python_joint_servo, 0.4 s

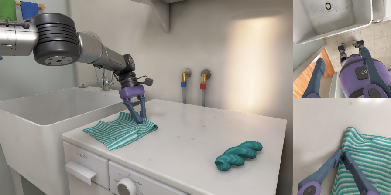R joints 88 22 -111 41 -96 87 122, 648 -373 20, -8 -41 -91, -98 18 0, 2. L joints 116 30 -91 112 -65 93 -97, 375 93 252, 0 0 -100, 0 -100 0, 100. Torso joints 220. Camera 107 -800 273, 78 58 -24, 59 -81 -2
right.servo_j([1.540, 0.378, -1.937, 0.724, -1.679, 1.523, 2.126])
right.gripper.move(0.002)
left.servo_j([2.023, 0.521, -1.581, 1.954, -1.127, 1.622, -1.699])
left.gripper.move(0.100)
torso.move(0.220)

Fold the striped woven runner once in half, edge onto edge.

right.servo_j([1.534, 0.359, -1.935, 0.682, -1.678, 1.520, 2.103])
right.gripper.move(0.000)
